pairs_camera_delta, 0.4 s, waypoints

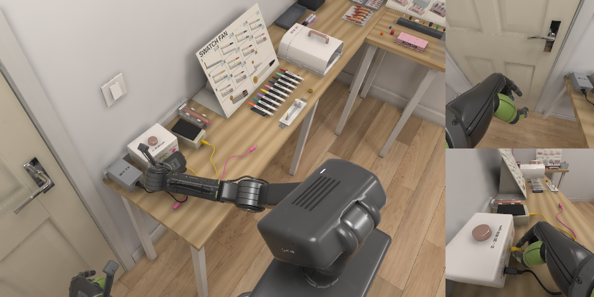R -199 46 1317, -37 10 92, 79 -49 37, 0, tips 15 37 124, 16 57 126, 7 45 63, -10 43 56, -22 41 51. L -313 323 924, 7 0 100, 99 11 -7, 17, tips 15 -24 124, 15 -69 126, 6 -44 74, -10 -40 66, -21 -39 59. Base. Camera 1119, 1 -60 -80

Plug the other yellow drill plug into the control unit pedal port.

R: position x=-7 y=-2 z=+2 rotation rx=+0.1 ry=-0.2 rz=+0.2 grip=+1 thumb thumb_x=+9 thumb_y=+27 thumb_z=-13 index index_x=+6 index_y=-30 index_z=-15 middle middle_x=+0 middle_y=+0 middle_z=+0 ring ring_x=+0 ring_y=+0 ring_z=+0 little little_x=+1 little_y=-1 little_z=+0 | L: position x=+0 y=+0 z=+0 rotation rx=-0.1 ry=-0.3 rz=-0.3 grip=+1 thumb thumb_x=+0 thumb_y=+0 thumb_z=+0 index index_x=+0 index_y=+0 index_z=+0 middle middle_x=+0 middle_y=+0 middle_z=+0 ring ring_x=+0 ring_y=+0 ring_z=+0 little little_x=+0 little_y=+0 little_z=-1 | base forward=+0 left=+0 turn_left=+0.0
